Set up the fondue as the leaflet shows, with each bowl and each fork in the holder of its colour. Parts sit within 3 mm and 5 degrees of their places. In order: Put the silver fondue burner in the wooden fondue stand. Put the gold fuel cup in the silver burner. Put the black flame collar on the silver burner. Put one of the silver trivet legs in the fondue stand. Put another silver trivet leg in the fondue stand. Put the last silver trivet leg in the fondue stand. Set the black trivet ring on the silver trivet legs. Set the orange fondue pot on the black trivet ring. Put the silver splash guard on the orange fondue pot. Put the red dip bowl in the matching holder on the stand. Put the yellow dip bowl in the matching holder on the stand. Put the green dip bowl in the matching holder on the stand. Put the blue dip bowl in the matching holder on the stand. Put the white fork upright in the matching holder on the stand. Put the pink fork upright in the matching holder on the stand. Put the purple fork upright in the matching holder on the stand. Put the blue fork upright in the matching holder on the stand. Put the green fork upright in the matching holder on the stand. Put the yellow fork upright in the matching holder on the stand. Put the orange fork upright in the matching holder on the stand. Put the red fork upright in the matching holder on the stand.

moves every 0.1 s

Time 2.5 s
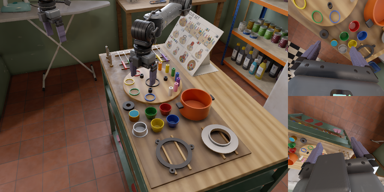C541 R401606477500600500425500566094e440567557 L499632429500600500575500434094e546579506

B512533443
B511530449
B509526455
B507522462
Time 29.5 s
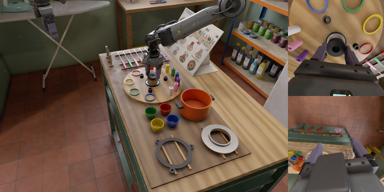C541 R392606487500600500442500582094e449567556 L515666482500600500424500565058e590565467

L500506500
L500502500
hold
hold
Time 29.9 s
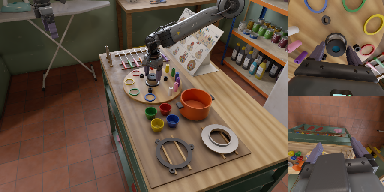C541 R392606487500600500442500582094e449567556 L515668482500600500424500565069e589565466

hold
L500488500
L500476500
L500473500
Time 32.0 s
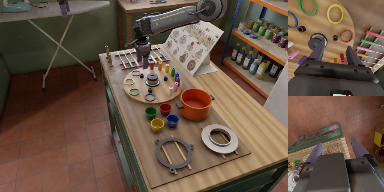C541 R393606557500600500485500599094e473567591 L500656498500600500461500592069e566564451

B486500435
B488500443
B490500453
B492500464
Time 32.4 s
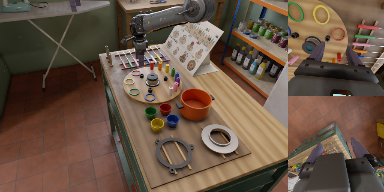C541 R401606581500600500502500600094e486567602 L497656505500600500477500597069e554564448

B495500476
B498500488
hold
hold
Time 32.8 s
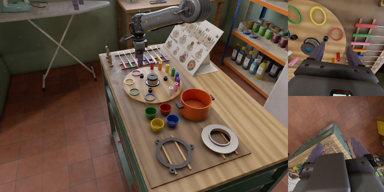C541 R403606585500600500505500600094e490567605 L496656506500600500480500598069e550564447

hold
hold
L491499505500502500493
L481498511500505500500
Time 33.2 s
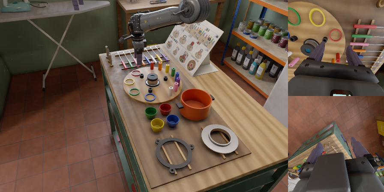C541 R403606585500600500505500600094e490567605 L494656508500600500482500598069e549564448

L469498517500507500500
L461498520500509500500
L454497525500511500500
L449496528500513500493
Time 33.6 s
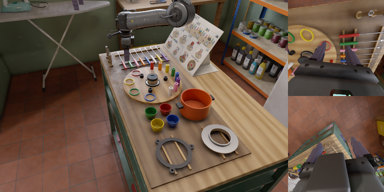C541 R403606585500600500505500600094e490567605 L476655517500600500497500600056e540573462

L448495529500513500500e462516543
L451496527500512500493
L460497522500510500500
L467497516500508500493
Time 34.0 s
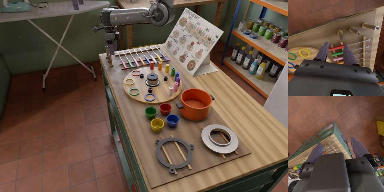C541 R402606585500600500505500600094e490567605 L456653528500600500514500599042e523578478

L479498511500505500500
L488499507500502500493
L495499503500501500500
L498499501500501501496
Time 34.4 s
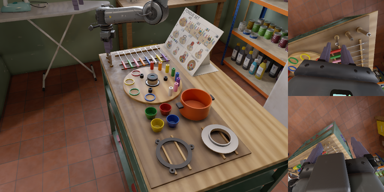C541 R402606585500600500505500600094e490567605 L451652531501600500518500598030e516578482

L500500500
hold
L500502501
L501510501
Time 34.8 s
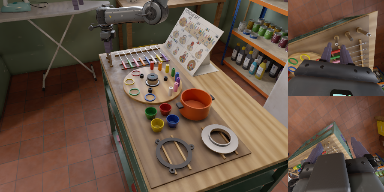C541 R403606585500600500505500600094e490567605 L451653531500600500519500598030e515578481

L502518501
L501522501
L501523501
L500522500
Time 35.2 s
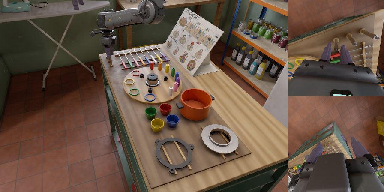C541 R402606585500600500505500600094e490567605 L452663531500600500519500598030e511577477

L500518499
L500510500
hold
L500500500
L500500500500500500470
L500500500
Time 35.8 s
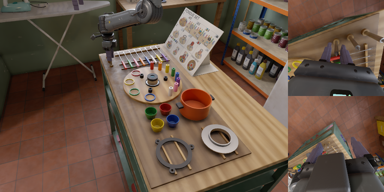C541 R403606585500600500505500600094e490567605 L451667531500600500518500598030e508576477

hold
hold
hold
hold
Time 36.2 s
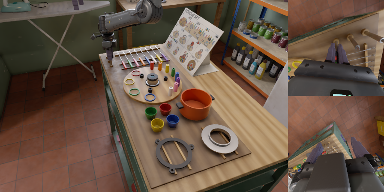C541 R403606585500600500505500600094e490567605 L451667532500600500518500598012e508576477

hold
hold
L500490500
L500481499e512503503
L503483495e515503501
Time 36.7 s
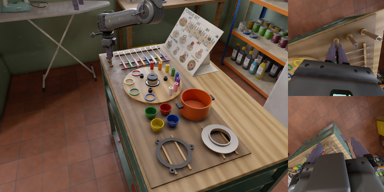C541 R402606585500600500505500600094e490567605 L451663531500600500518500598011e511577477

L509488491e514502496
L516492482e520501487
L524495472
L533495462
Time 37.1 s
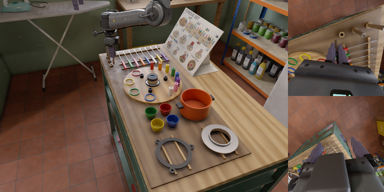C541 R402606585500600500505500600094e490567605 L458659524500600500518500598011e520577472

L538494456
L540494453
L541494453e539480460
L542494452
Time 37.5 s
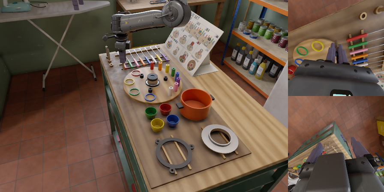C541 R402606585500600500505500600094e490567605 L476656504500600500519500598011e537570454

L542494452
L541494452e528461455
L541494453e526457458
L541494454e521452460
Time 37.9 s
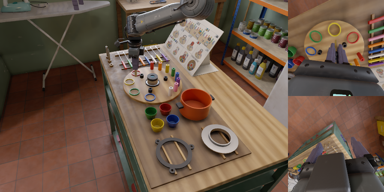C541 R403606585500600500505500600094e490567604 L494653483500600500518500598011e550554434

L538494455e515451464
L532495462
L526496471
L517500481
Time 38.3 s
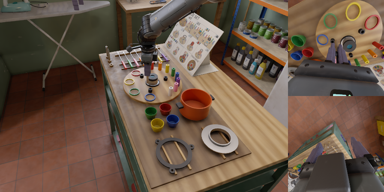C541 R403606585500600500505500600094e490567605 L509651466500600500518500598011e554535421

L510504488
L504507495
L502509499
L500506501
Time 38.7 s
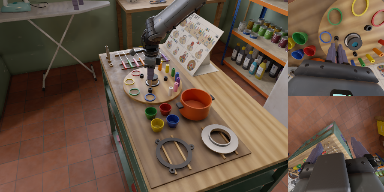C541 R403606585500600500505500600094e490567605 L511654463500600500518500598011e555533421

hold
hold
L500500500
L500501500
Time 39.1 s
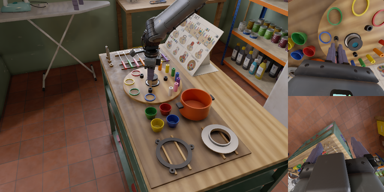C541 R403606585500600500505500600094e490567605 L511654463500600500518500598011e555534421

L500505500
L500509500
L501510500
L501509500
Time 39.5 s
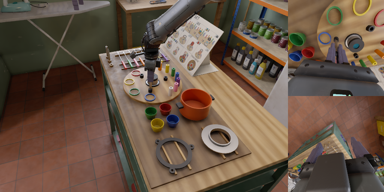C541 R403606585500600500505500600094e490567605 L512658463500600500518500598011e555536423

hold
L500501500
hold
L500500500
L500501500
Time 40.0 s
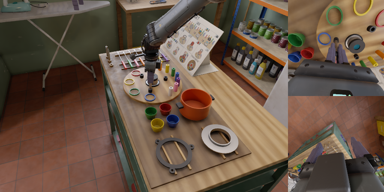C541 R403606585500600500505500600094e490567605 L511659463500600500518500598011e555537423

L500504500
L500508500
L500509500
L500507500500500500513
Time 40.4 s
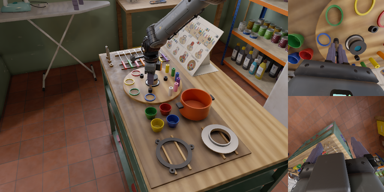C541 R403606585500600500505500600094e490567605 L512662463500600500518500598011e555539424

L500504500
hold
hold
hold
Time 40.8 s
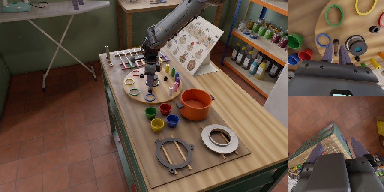C541 R403606585500600500505500600094e490567605 L512663463500600500518500598024e555540425

hold
hold
hold
L500488500e503493496
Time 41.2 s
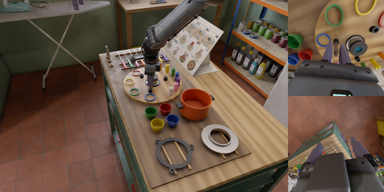C541 R403606585500600500505500600094e490567605 L512663463500600500518500598024e555540425

L500476500e502484491
L499472500e499481488
L497473502500500500506e497483489
L492481510
